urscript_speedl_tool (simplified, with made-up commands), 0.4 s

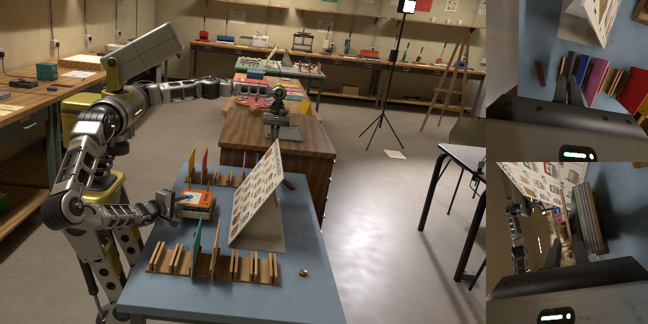R -142 656 1320, 57 11 81, -1 99 -13, 23. L 182 523 1686, -1 98 -18, -100 0 4, 4. Base. Camera 742, 3 35 94, 100 -10 0

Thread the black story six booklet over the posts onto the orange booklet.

right: speedl(in_tool([0.004, 0.003, -0.022, 0.00, 0.00, 0.00]), a=5)
right: rq_move(203)
left: speedl(in_tool([0.015, 0.040, -0.017, -0.06, -0.06, -0.11]), a=5)
left: rq_move(254)
set_base([0.000, 0.000, 0.000])
